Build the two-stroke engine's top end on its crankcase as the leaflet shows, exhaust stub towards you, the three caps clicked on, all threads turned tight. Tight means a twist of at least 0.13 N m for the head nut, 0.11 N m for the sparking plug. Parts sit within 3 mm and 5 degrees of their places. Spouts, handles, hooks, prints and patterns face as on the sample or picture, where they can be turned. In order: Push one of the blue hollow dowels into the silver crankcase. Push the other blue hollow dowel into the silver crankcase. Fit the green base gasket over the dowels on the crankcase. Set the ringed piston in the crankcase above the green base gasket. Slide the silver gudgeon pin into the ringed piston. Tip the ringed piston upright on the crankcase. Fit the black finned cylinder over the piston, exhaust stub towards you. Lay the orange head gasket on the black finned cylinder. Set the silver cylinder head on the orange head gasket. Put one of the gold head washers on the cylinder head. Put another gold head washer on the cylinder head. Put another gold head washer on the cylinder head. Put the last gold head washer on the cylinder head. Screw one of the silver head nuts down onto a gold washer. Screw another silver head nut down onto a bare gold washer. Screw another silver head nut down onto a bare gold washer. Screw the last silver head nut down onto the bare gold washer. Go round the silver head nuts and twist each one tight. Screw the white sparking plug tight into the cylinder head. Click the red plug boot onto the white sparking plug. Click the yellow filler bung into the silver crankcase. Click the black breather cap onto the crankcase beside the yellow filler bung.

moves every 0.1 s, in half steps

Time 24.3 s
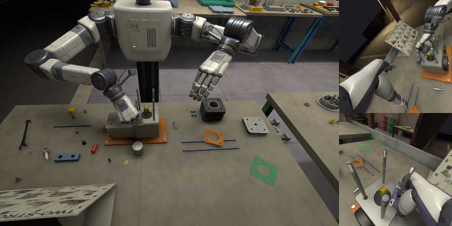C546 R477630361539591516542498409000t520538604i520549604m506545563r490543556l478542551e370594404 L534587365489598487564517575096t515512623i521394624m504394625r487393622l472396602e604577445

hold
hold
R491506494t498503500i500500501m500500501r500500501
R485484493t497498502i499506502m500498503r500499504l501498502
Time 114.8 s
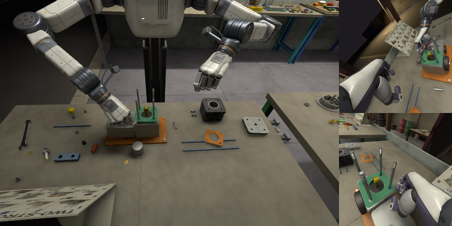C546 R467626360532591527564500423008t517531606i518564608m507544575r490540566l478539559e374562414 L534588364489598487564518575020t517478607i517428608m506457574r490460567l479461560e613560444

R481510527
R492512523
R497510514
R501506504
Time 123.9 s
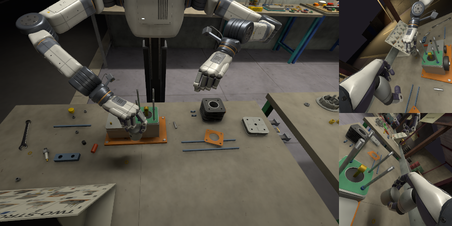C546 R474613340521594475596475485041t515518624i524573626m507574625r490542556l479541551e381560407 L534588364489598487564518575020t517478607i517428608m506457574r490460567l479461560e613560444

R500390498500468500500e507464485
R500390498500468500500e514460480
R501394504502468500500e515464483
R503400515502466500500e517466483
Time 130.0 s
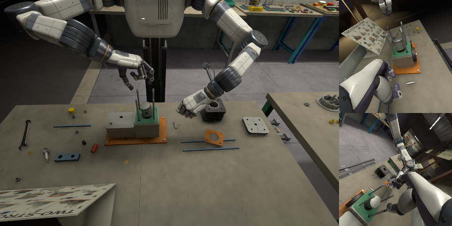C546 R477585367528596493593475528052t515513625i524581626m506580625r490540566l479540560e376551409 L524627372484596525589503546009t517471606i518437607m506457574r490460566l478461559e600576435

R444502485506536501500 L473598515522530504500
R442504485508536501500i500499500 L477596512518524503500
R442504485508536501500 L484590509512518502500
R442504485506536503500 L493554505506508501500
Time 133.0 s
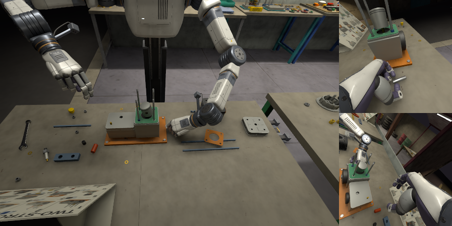C546 R432588356513598488575483436052t515513625i524580626m506580625r490540566l479540560e352543437 L516656374488590541596500527011t518472607i518435608m506457574r490460566l478461560e579589428

L500504500
Lt499500500
hold
Lt499495500i500505500
Lt500495500
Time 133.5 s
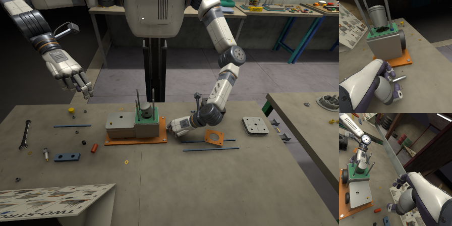C546 R432588356513598488575483436052t515513625i524580626m506580625r490540566l479540560e352543437 L516657374488591541596500528010t517471607i518436608m506457574r490460566l478461560e579589428

Li500505500
Lt500498500i501505500
Lt500498500i501505500
Lt500498500i501505500
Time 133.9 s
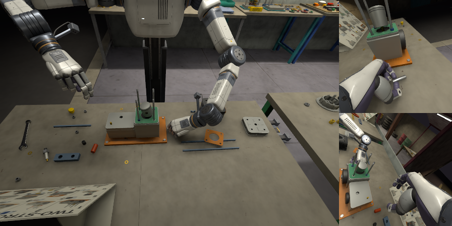C546 R432588356513598488575483436052t515513625i524580626m506580625r490540566l479540560e352543437 L516657374488591541596500528002t518467607i518442608m506457574r490460566l478461560e579589428

Li500501500
Lt500499498i500502498m500500499l501500499
Lt500497498i500504497m500500497r500500497l501500497
hold
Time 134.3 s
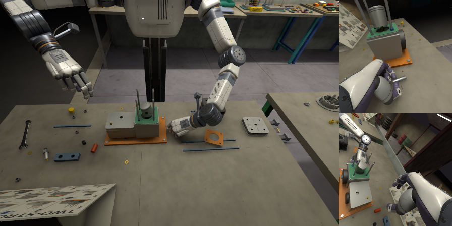C546 R432588356513598488575483436052t515513625i524580626m506580625r490540566l479540560e352543437 L516657374488591541596500528001t518466606i519444608m507457574r490460566l479461559e579589428

Lt501496498i501504498m500500497r500500497l501500497
Lm500500497r500500497l501500498
Li501504499m500500497l500500498
Lm500500497r500500497l500500498
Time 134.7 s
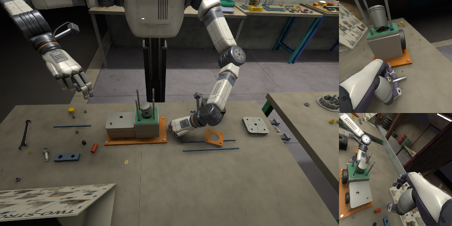C546 R432588356513598488575483436052t515513625i524580626m506580625r490540566l479540560e352543437 L516657374488591541596500528000t518465606i519445607m507456570r490460562l479461556e579590428

hold
L500498500t500497499m500500497r500499497l500499498
L500482498
L499464496e516480493
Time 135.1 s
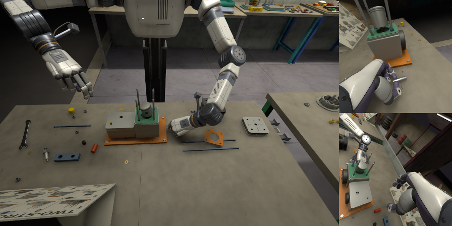C546 R432588356513598488575483436052t515513625i524580626m506580625r490540566l479540560e352543437 L516656374488591541596500528000t518465606i519445608m507456566r490460559l478460553e580589428

L496442479500504500500i500505497m500499498r500499499l500499498
L491428462500510500500t500496498
L486418446500514500500
L483416440500518500500r500498499
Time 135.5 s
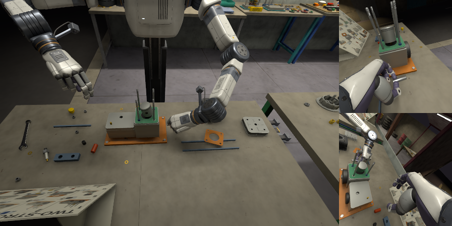C546 R432588356513598488575483436052t515513625i524580626m506580625r490540566l479540560e352543437 L514641367491591541598500522000t518465606i519445608m507455564r490459557l478459551e578582421

L481416437500518500500
L477422439500516500500
L463436448500512498500
L448452460500510498500
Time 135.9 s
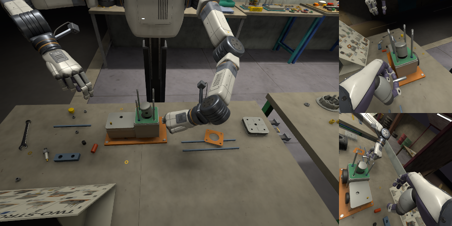C546 R432588356513599488575483436052t515513625i524580626m506580625r490540566l479540560e352543437 L509625355495591542599500511000t518465606i519445608m507455564r490457556l478459551e563572409

L438474472
L436488482500502500500
L435496490
L436498492
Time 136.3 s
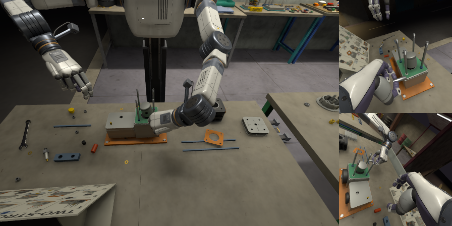C546 R431588356513599488575483436052t515513625i524580626m506580625r490540566l479540560e352543437 L496621350497590542600500508000t518465606i519445608m507455564r490457556l478459551e547567404

L445502500
L456502506e478494496
L463502511e496498499
L467500512e500498498
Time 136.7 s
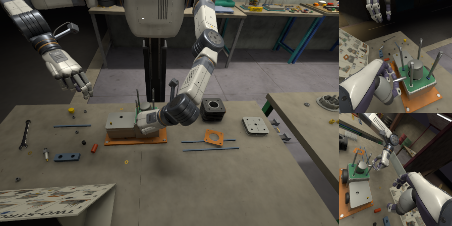C546 R431588356513598488575483436052t515513625i524580626m506580625r490540566l479540560e352543437 L486621351497591542600500508000t518465606i519445608m507455564r490457556l478459551e541565403

L480500509
hold
L500500500
hold
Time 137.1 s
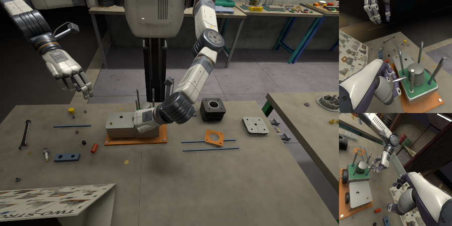C546 R431588356513598489575483436052t515513625i524580626m506580625r490540566l479540560e352543437 L483621352497591542600500508000t518465606i519445608m507455564r490457556l478459551e541565403

hold
L501500506502496500500
L500500512504492501500
L501500508504494501500
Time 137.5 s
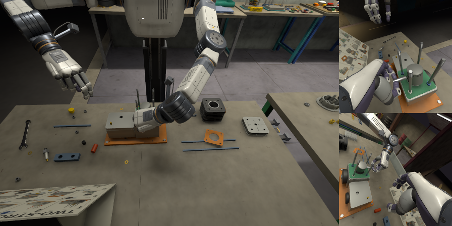C546 R431588356513598488575483436052t515513625i524580626m506580625r490540566l479540560e352543437 L483621354495590543599500511000t518465606i519445608m507455564r490457556l478459551e544567404

hold
L500500500
hold
hold
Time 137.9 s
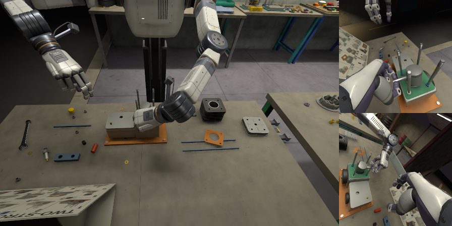C546 R431588356513598488575483436052t515513625i524580626m506580625r490540566l479540560e352543437 L483621354495590544599500511000t518465606i519445608m507455564r490457556l478459551e545567404

hold
L500498500
hold
hold
hold
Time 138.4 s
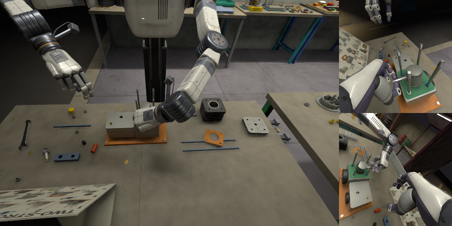C546 R432588356513598488575483436052t515513625i524580626m506580625r490540566l479540560e352543437 L483621354495590544599500511000t518465606i519445608m507455564r490457556l478459551e545567404

L500500502
L499500504
L501500506
L499500506
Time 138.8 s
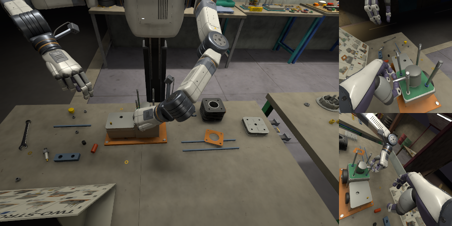C546 R432588356513598488575483436052t515513625i524580626m506580625r490540566l479540560e352543437 L483621355495590544599500512000t518465606i519445608m507455564r490457556l478459551e546567404

L499500504
L499500504
hold
hold
hold
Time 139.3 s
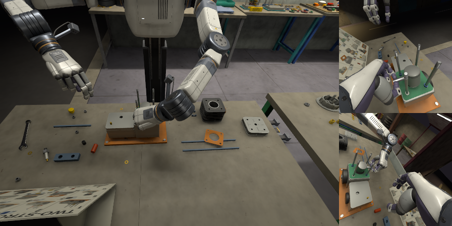C546 R432588356513598488575483436052t515513625i524580626m506580625r490540566l479540560e352543437 L483621356495590544599500511000t518465606i519445608m507455564r490457556l478459551e547568405

L499500506
L498500512
L499500514
L500500512502498500500
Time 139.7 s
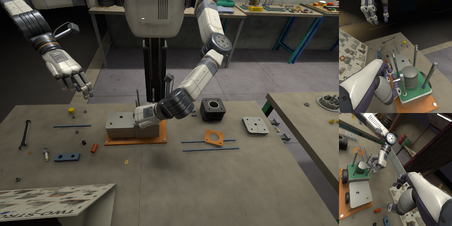C546 R432588356513598488575483436052t515513625i524580626m506580625r490540566l479540560e352543437 L482621358495590544599500512000t518465606i519445608m507455564r490457556l478459551e550569405

L499500508
L500500502500500500500
hold
hold
L498500502
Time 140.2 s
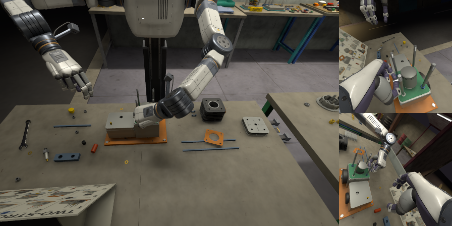C546 R431588356513598488575483436052t515513625i524580626m506580625r490540566l479540560e352543437 L482621358495589544599500512000t518465606i519445608m507455564r490457556l478459551e551569406

L497498504
L499500506
L499500506
hold
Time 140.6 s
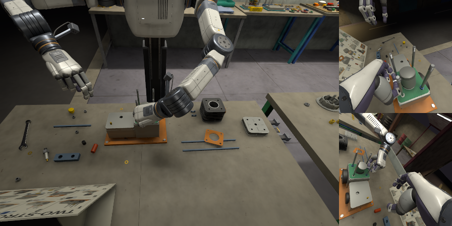C546 R432588356513598488575483436052t515513625i524580626m506580625r490540566l479540560e352543437 L482621359495589544599500512000t518465606i519445608m507455564r490457556l478459551e552570406

hold
Lt500497499
Lt500498500i501504498m500500501r499501501l501500501
Lm500500502r500501502l501501502
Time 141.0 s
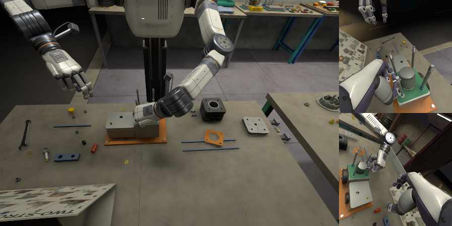C546 R432588356513598488575483436052t515513625i524580626m506580625r490540566l479540560e352543437 L482621359495589544599500512000t517466606i519445608m507455564r490457557l478459551e552570406

Lm500501503r500501503l501501503
Lt500499499i500502499m500500501r500500501l500500501
Li499500500m500500498r500500498l500500499
Lt500502500i500498500m500500498r500500498
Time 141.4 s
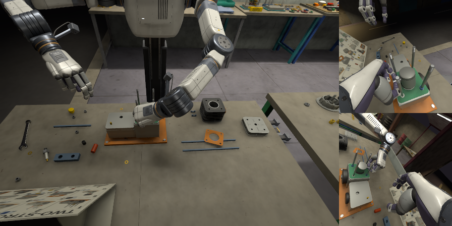C546 R432588356513598489575483436052t515513625i524580626m506580625r490540566l479540560e352543437 L482621359495589544599500512001t517466607i519445608m507456566r490458559l479459553e552570406

Lt500505501i499496500m500500499r500499498l500499499
Lt500508501i499491499m500500502r500500501l500500501
Lt500507499i499490499m500501506r500501504l500500503
Li499494499m500500506l500501503
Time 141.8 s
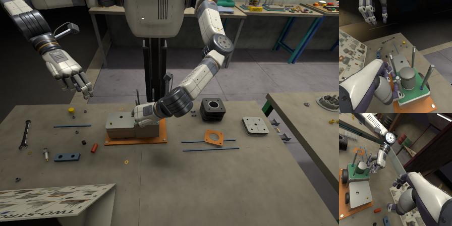C546 R432588356513598489575483436052t515513625i524580626m506580625r490540566l479540560e352543437 L482621359495589544599500512010t517472607i518438608m507456566r490458558l478459553e552570406

Lt501503499i500499500m500500506
Lr500500502l501502503
Lt502501501m500500503r500500502
Lr500500502l501501503
Lt502500501r500500502
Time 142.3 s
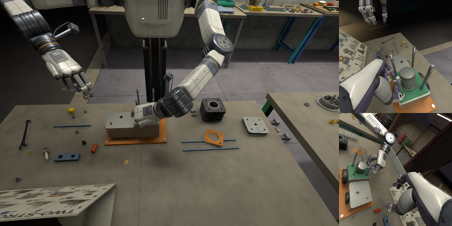C546 R432588356513598489575483436052t515513625i524580626m506580625r490540566l479540560e352543437 L482621359495589544599500512014t516474606i518435607m507456574r490459563l479462558e552570406

Lr500500502
L501500492t499513503i498486501r500500502l500499501
L503500474t498519508i497484505
L510500469501498504500t498516506i498487504r500501501
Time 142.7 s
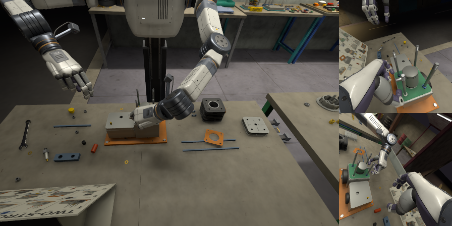C546 R432588356513598488575483436052t515513625i524580626m506580625r490540566l479540560e352543437 L482621356494589545599500512035t515489612i515421611m507456574r490459566l479461559e549569405

L519502483502498509500t499503501
L529504495502496513500t500497498
L532504502503496515500
L530502504503496515500
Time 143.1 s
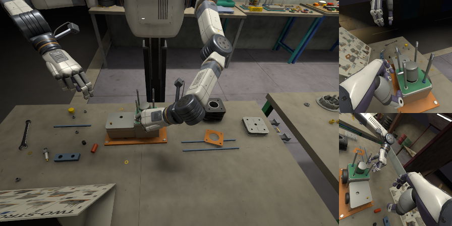C546 R432588356513598488575483436052t515513625i524580626m506580625r490540566l479540560e352543437 L487622355486588546599508514036t515488611i515419612m507456574r490460566l479461559e551570406

L528504505504496513500
L520502504504498511500
L510502502
hold
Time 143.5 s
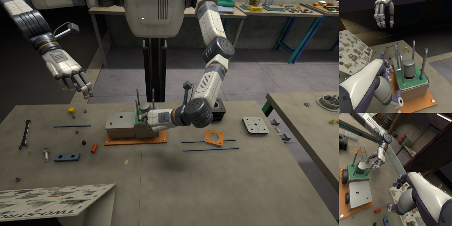C546 R432588356513598488575483436052t515513625i524580626m506580625r490540566l479540560e352543437 L491622356479585548598515516035t515488611i515419612m507456574r490460566l479461559e554573408

L500500500
hold
L500500502
L501502508
L500502512
L500502512
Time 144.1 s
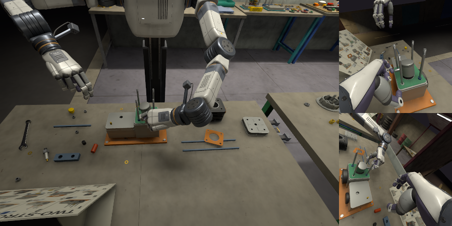C546 R432588356513598488575483436052t515513625i524580626m506580625r490540566l479540560e352543437 L491622357479585548598515516035t515488611i515419612m507456574r490460566l479461559e556574408

L500500512
L500500512e517500505
L500500512
L500500512
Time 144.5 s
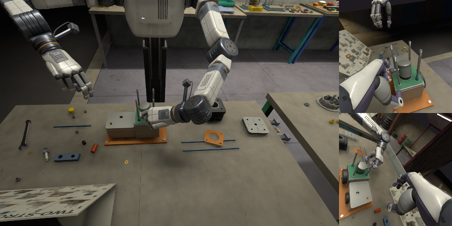C546 R432588356513598488575483436052t515513625i524580626m506580625r490540566l479540560e352542437 L491622360479585548598515516035t515488611i515419612m507456574r490460566l479461559e560574409

L497502514
L499500514
L499500514
L497500518
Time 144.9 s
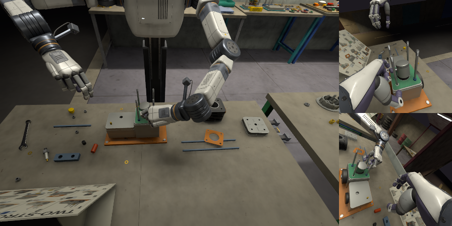C546 R432588356513599489575483436052t515513625i524580626m506580625r490540566l479540560e352542437 L491622361479585547597515517036t515488611i515417612m507456574r490460566l479461559e563576411

L496498520i501502500
hold
hold
Li501505501
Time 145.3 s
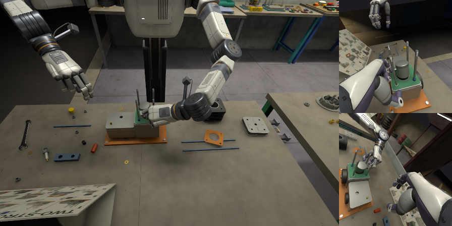C546 R432588355513599489575483436052t515513625i524580626m506580625r490540566l479540560e352542437 L491622362478585547597515518037t515488611i514416612m507456574r490460566l479461559e564576412

hold
L495498517i501506500
L494500521
L494500523i502506500
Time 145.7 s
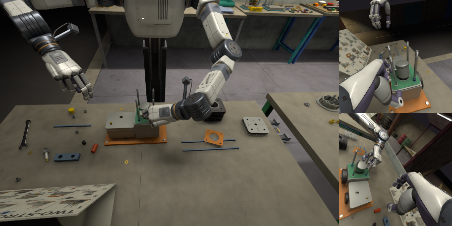C546 R432588355513599489575483436052t515513625i524580626m506580625r490540566l479540560e352542437 L491622362478585547597515519036t515488611i514417612m507456574r490460566l479461559e564576412

L494498523i502506500
L496496524i502507500
L498498524
hold
L496500522i502508500
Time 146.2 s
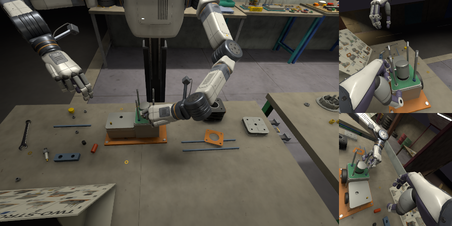C546 R431588355513599489575483436052t515513625i524580626m506580625r490540566l479540560e352542437 L491622362478585547597515520036t515488611i514416612m507456574r490460566l479461559e565576412

hold
L496502524i502509500
L494500523
hold
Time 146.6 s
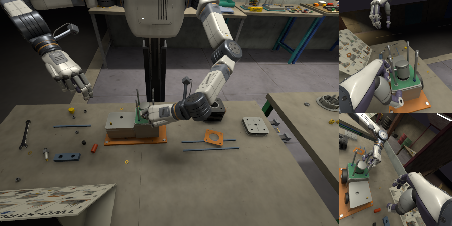C546 R432588355513599489575483436052t515513625i524580626m506580625r490540566l479540560e352542437 L491622362477585547597515520036t515488611i515417612m507456574r490460566l479461559e565577412

Li503509500
Li503509500
hold
Li503510499
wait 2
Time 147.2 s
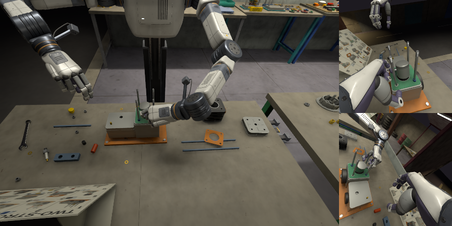C546 R431588355513599489575483436052t515513625i524580626m506580625r490540566l479540560e352542437 L490622362477585547597515520036t515488611i515418612m507456574r490460566l479461559e565577412

L498498524
L497498526
L495498529
L494498531
L496498530i503510500
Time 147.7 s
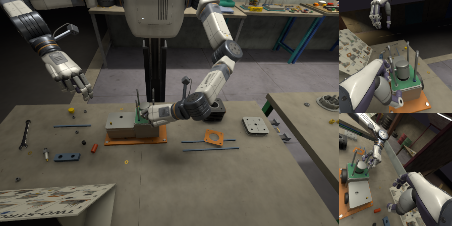C546 R432588355513599489575483436052t515513625i524580626m506580625r490540566l479540560e352542437 L490622362477585547597515520036t515488611i515418612m507456574r490460566l479461559e565577412

hold
L498498530
hold
L496500530i504511499
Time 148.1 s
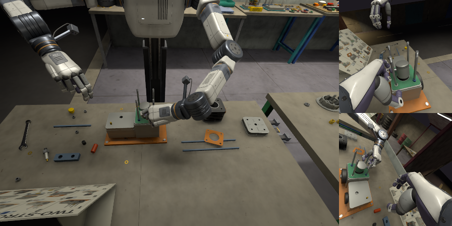C546 R431588355513599489575483436052t515513625i524580626m506580625r490540566l479540560e352542437 L491622362477585547597515521036t515488611i514417612m507456574r490460566l479461559e566577412

Li504512499
L495502529
hold
L495498529i504512499
Li504512499
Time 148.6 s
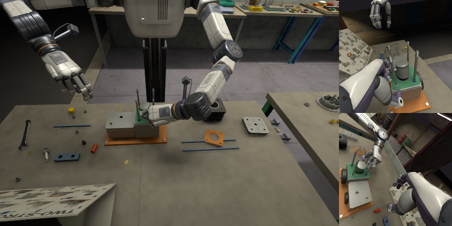C546 R431588355513599489575483436052t515513625i524580626m506580625r490540566l479540560e352542437 L490622362477585547597515521036t515488611i515418612m507456574r490460566l479461559e565577412

hold
L496498530
Li504512499
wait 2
L496498534
L495498538
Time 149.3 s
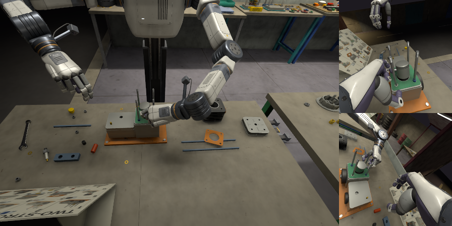C546 R431588355513599489575483436052t515513625i524580626m506580625r490540566l479540560e352542437 L490622362477585547597514521036t515488611i515418612m507456574r490460566l479461559e566577412

Li504513499
hold
L497498536
Li505513499
L497500536
hold
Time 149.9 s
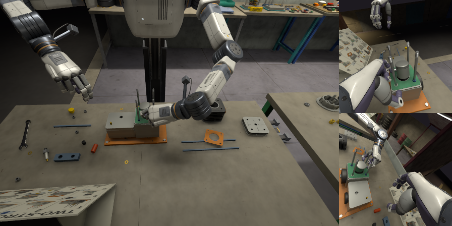C546 R431589355513599489575483436052t515513625i524580626m506580625r490540566l479540560e352542437 L491622362477585547597514522036t515488611i515418612m507456574r490460566l479461559e566577413

L495500536
Li505514498
L493500537
Li505514498
Li505514499
L497498536
